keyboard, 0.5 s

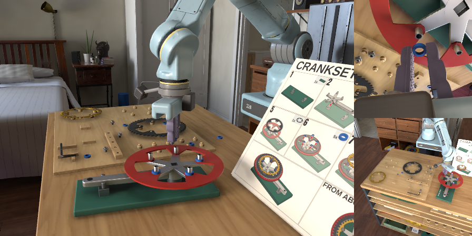R -3 226 632, 1 100 -1, -33 -1 -94, 15. Base. Camera 1156, 0 29 96, 100 -1 0

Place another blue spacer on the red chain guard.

> d4 f4 s3 q3 x6
